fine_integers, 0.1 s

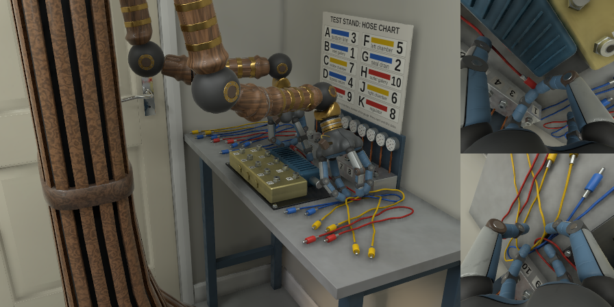R 565 -233 874, 6 -53 -85, 12 85 -52, 52, tips 0 -36 179, 36 0 179, 0 36 179, -36 0 179. L 569 123 884, 15 -2 -99, -99 -4 -15, 0, tips 0 9 161, 120 0 176, 0 -10 163, -127 0 171. Camera -202 -1204 1485, 35 86 -38, 92 -39 -3
56458,-23342,87370,1474,29347,-8295,5223,0,-3605,17863,3581,2,17907,2,3578,17854,-3561,3,17901,56860,12310,88354,-21920,21183,-1927,0,0,909,16067,11966,3,17560,-21,-988,16344,-12657,-7,17133

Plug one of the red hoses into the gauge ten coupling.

56487,-23370,87290,1478,29327,-8324,5576,0,-3622,17841,3594,2,17913,29,3898,17980,-3594,3,17913,57077,12346,89966,-21942,21190,-1889,0,0,-605,14723,11730,3,17629,-21,1912,13544,-11755,-7,17583
